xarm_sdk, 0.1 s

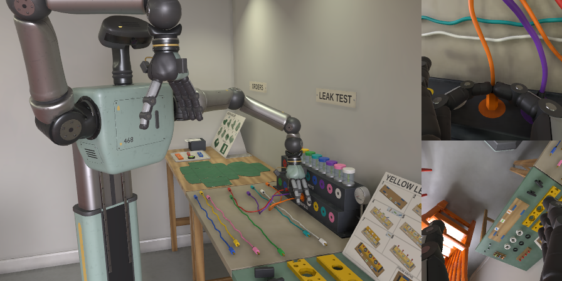R 456 -164 510, 0 0 -100, 0 100 0, 126, tips 0 -75 145, 23 74 147, 0 74 147, -23 74 147. L 326 640 48, 12 -14 -98, -79 59 -18, 0, tips 0 11 130, 23 -83 143, 0 -7 132, -23 -90 139. Base. Camera 1112 -753 628, -66 73 -20, 75 66 -4
right.set_servo_cartesian([456.1, -164.4, 509.6, -180.0, -0.1, 180.0])
right.set_gripper_position(850)
right.move_thumb(0.0, -75.3, 145.1)
right.move_index(23.0, 73.6, 146.7)
right.move_middle(0.0, 73.6, 146.7)
right.move_ring(-23.0, 73.6, 146.7)
left.set_servo_cartesian([325.9, 639.9, 48.2, -169.6, -2.2, -127.2])
left.set_gripper_position(2)
left.move_thumb(0.0, 11.0, 130.4)
left.move_index(23.0, -83.2, 142.9)
left.move_middle(0.0, -7.1, 132.1)
left.move_ring(-23.0, -90.1, 139.3)
base.move(0.0, 0.0, 0.0)

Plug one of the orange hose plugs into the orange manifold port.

right.set_servo_cartesian([456.3, -164.3, 509.6, -180.0, -0.1, 180.0])
left.set_servo_cartesian([326.1, 639.7, 48.7, -169.3, -1.9, -127.2])
left.set_gripper_position(124)
left.move_thumb(0.0, 20.0, 129.4)
left.move_index(23.0, -100.2, 130.9)
left.move_middle(0.0, -18.1, 130.1)
left.move_ring(-23.0, -103.1, 128.3)
base.move(0.1, 0.1, 0.0)
